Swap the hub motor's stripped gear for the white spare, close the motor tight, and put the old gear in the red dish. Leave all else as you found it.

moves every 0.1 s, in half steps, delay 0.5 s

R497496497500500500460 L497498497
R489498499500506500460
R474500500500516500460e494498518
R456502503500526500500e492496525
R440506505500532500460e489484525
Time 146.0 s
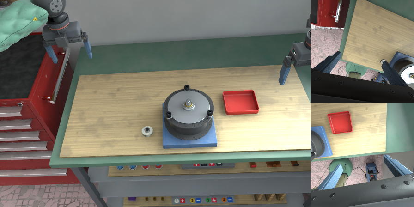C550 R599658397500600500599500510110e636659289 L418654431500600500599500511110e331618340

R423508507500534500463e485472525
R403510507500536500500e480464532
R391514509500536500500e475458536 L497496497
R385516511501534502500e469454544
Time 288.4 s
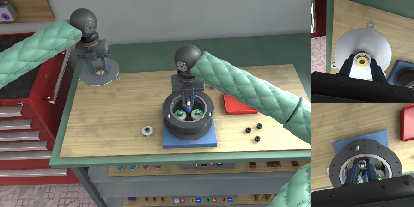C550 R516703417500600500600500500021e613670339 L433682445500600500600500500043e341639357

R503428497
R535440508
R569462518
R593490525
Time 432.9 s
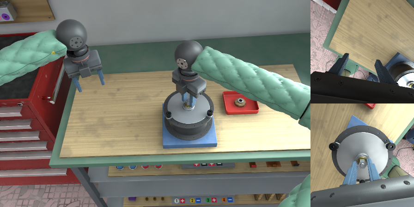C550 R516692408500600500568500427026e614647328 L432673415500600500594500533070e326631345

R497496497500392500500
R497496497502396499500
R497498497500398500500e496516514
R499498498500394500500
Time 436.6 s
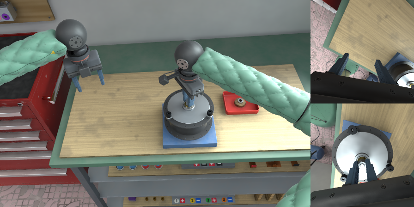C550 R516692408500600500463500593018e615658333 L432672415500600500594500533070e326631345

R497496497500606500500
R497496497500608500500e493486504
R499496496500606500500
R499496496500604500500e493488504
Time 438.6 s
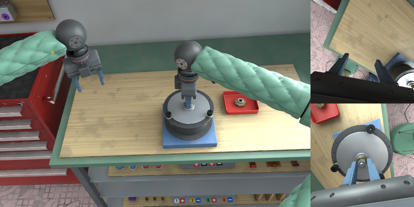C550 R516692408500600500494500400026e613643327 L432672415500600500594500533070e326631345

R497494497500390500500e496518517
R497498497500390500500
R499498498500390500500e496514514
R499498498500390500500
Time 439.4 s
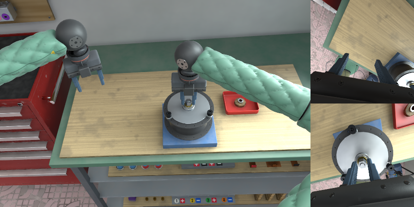C550 R516692408500600500600500506026e614651330 L432672415500600500594500533070e326631345

R497498497500388500500
R499496498500388500500e494516515
R499498498500392500500
R497496497500390500500e495512512
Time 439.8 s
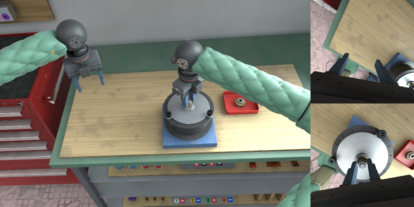C550 R516692408500600500571500570026e615654331 L432673415500600500594500533070e326631345

R497496497500390500500
R497496497500398500474e495512512
R499496498500436500500
R499496498500484500500
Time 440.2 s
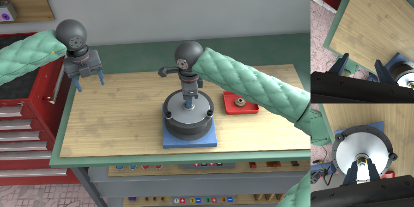C550 R516692408500600500485500599026e615657332 L432673415500600500594500533070e326631345

R499496498502540499500
R499496498502582499500e495492504
R499496498500602500500
R499496498500604500500e494488502
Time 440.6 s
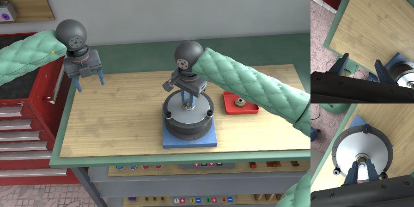C550 R516692408500600500421500561019e615660333 L432673415500600500594500533070e326631345

R499496498500602500500
R499496496500602500500e496488501
R499496496502604499500
R499496496500604500500
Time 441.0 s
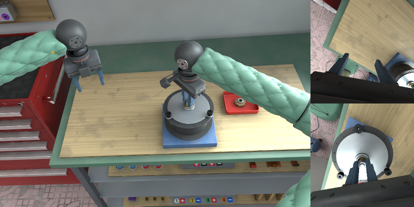C550 R516692408500600500448500586018e615659333 L432672415500600500594500533070e326631345

R499496496500602500500e493488504
R499496496500602500500
R499496496500602500500e493486504
R499496496500604500500
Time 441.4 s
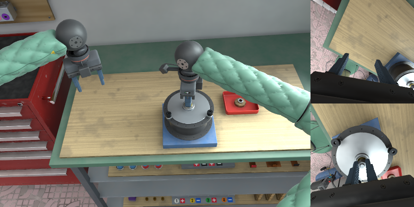C550 R516692408500600500514500599018e615656332 L432673415500600500594500533070e326631345

R499496496500604500500e491486505
R499496496499598498500
R499496496500580500500
R499496496500560500500e491490505
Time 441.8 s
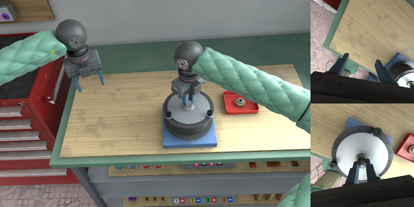C550 R516692408500600500586500551018e615653331 L432673415500600500594500533070e326631345

R499496496499544498500
R496496495500532500500
R497496497500518500500
hold
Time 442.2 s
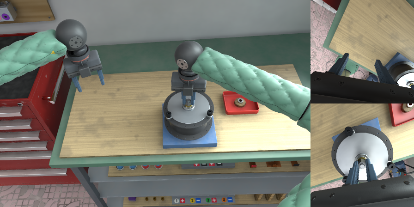C550 R516692408500600500598500479018e614650330 L432673415500600500594500533070e326631345

hold
R497496497500504500514
hold
hold
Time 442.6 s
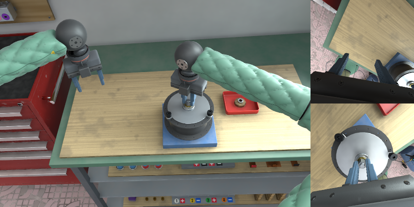C550 R516692408500600500588500453019e614649329 L432672415500600500594500533070e326631345

hold
R499492498
R499486498
R497476497
R497464497
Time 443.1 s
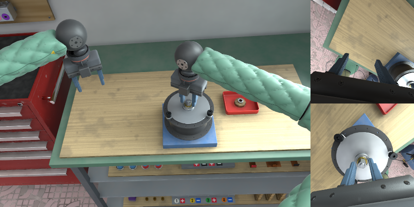C550 R516692408500600500587500451033e614649329 L432672415500600500594500533070e326631345

R505454496500502500537
R518446493500504500500e496484495
R536440491500506500500
R554434487500508500500
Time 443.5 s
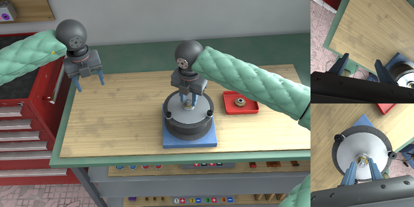C550 R516692408500600500587500451033e614648329 L432673415500600500594500533070e326631345

R565436485500510500500
R568440485500510500500
R565448485499508498500e517502473
R557464487499508498500
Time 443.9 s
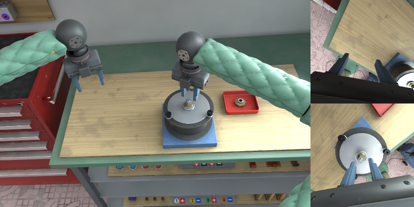C550 R517684408500600500586500450034e614646327 L432673415500600500594500533070e326631345

R545476489502508499500
R531494490502506499500
R518500493499504498500
hold
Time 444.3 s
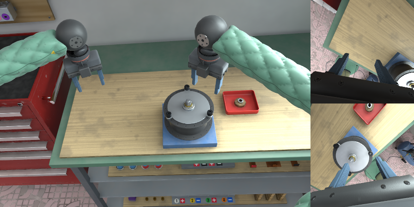C550 R530671405499600500583501444070e619646319 L432672415500600500594500533070e326631345

R499498498
hold
hold
hold
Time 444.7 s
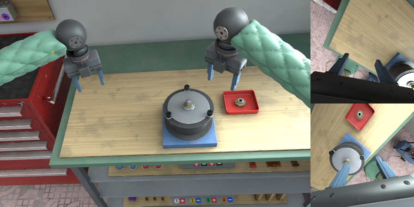C550 R542664403500600500579501439070e623648314 L432672415500600500594500533070e326631345

hold
hold
R497496497
hold
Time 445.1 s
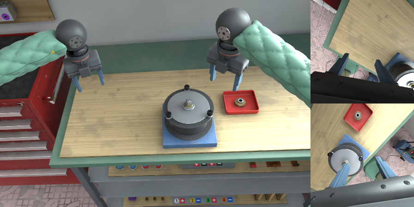C550 R543665403500600499579500438070e623649314 L432673415500600500594500533070e326631345

hold
hold
hold
hold
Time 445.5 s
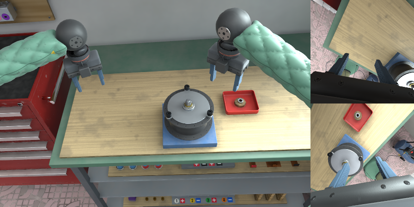C550 R543665403500600499579500438070e623649314 L432673415500600500594500533070e326631345

hold
hold
hold
hold
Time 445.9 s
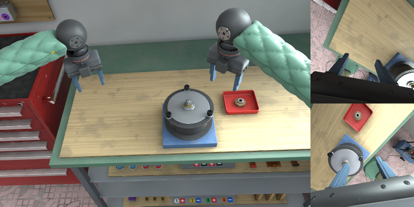C550 R543665403500600499579500438070e623649314 L432673415500600500594500533070e326631345

done
